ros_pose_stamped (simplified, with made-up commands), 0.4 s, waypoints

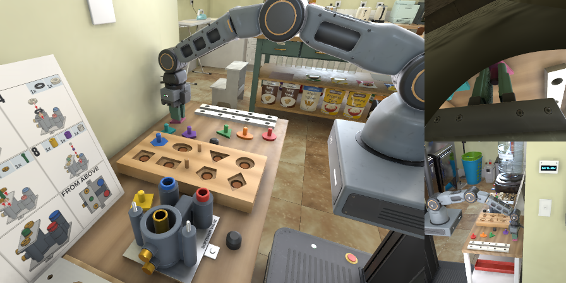R 672 -57 27, 0 0 -100, -18 -98 0, 13. Base. Camera 302 573 380, 30 -79 -54, -93 -36 2
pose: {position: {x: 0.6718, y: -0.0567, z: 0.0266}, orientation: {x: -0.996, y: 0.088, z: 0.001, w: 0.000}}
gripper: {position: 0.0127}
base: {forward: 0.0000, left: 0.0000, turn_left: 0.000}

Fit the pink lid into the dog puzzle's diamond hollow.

pose: {position: {x: 0.6612, y: -0.0457, z: 0.0731}, orientation: {x: -0.998, y: 0.059, z: 0.001, w: 0.000}}
gripper: {position: 0.0000}
base: {forward: 0.0002, left: 0.0000, turn_left: 0.000}
